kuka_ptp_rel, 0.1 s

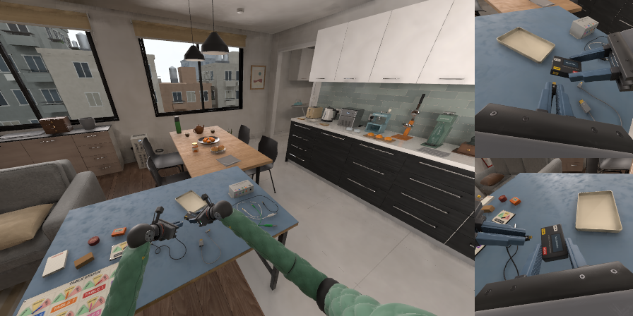R joints 24 23 -36 109 -140 57 -6, 784 5 99, 55 62 -56, 75 -66 0, 45. L joints 11 10 -12 115 -146 71 -21, 760 82 101, 62 -54 -57, -66 -75 0, 10. Torso joints 754. Camera 149 -28 743, 85 -27 -45, -30 -95 0

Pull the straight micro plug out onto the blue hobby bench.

R: GRIP(34.7)
L: GRIP(0.4)
